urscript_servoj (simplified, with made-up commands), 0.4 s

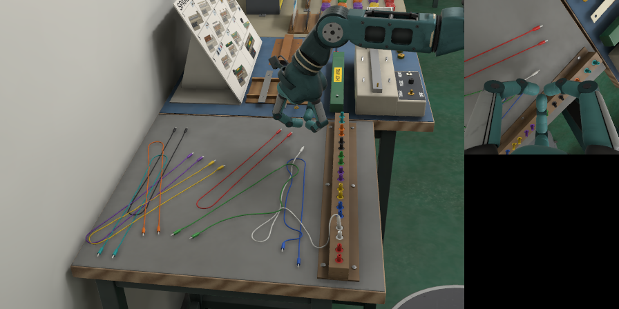R joints 7 5 87 2 -57 156, 455 -79 69, -7 -22 -97, -97 -19 11, 10, tips 0 -13 137, 11 7 136, -11 6 136. Torso joints 833. Base. Camera 411 978 677, 16 -83 -54, -99 -16 -6
servoj([0.1303, 0.0798, 1.5184, 0.0395, -0.9868, 2.7201])
rq_move(239)
set_thumb([0.000, -0.013, 0.137])
set_index([0.011, 0.007, 0.136])
set_middle([-0.011, 0.006, 0.136])
set_torso([0.833])
set_base([0.000, 0.000, 0.0000])

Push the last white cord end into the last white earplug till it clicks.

servoj([0.1440, 0.0749, 1.4019, 0.0773, -0.8712, 2.6606])
rq_move(229)
set_thumb([0.000, -0.015, 0.136])
set_index([0.014, 0.008, 0.137])
set_middle([-0.014, 0.008, 0.137])
